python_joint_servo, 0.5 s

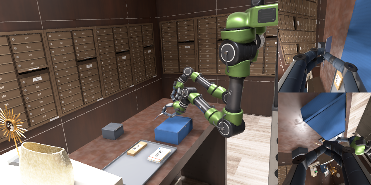R joints 5 13 111 23 -87 -138, 570 -123 211, 1 71 -71, -90 31 30, 0, tips 0 -4 143, 12 5 146, -12 5 146. L joints -31 -1 115 -14 -90 28, 571 37 173, 93 1 -38, -38 0 -93, 0, tips 0 6 144, 12 -7 146, -12 -7 146. Torso joints 708. Base. Camera -121 1315 723, 55 -79 -26, -83 -54 -10
right.servo_j([0.090, 0.219, 1.940, 0.406, -1.516, -2.416])
right.gripper.move(0.000)
right.move_thumb(0.000, -0.004, 0.143)
right.move_index(0.012, 0.005, 0.146)
right.move_middle(-0.012, 0.005, 0.146)
left.servo_j([-0.542, -0.014, 2.014, -0.249, -1.577, 0.497])
left.gripper.move(0.000)
left.move_thumb(0.000, 0.006, 0.144)
left.move_index(0.012, -0.007, 0.146)
left.move_middle(-0.012, -0.007, 0.146)
torso.move(0.708)
base.move(0.000, 0.000, 0.000)

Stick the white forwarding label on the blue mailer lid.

right.servo_j([0.090, 0.220, 1.937, 0.406, -1.515, -2.416])
right.move_thumb(0.000, -0.003, 0.144)
right.move_middle(-0.012, 0.004, 0.145)
left.servo_j([-0.730, -0.108, 2.109, -0.314, -1.622, 0.644])
left.move_thumb(0.000, -0.002, 0.140)
left.move_index(0.012, 0.003, 0.142)
left.move_middle(-0.012, 0.002, 0.142)
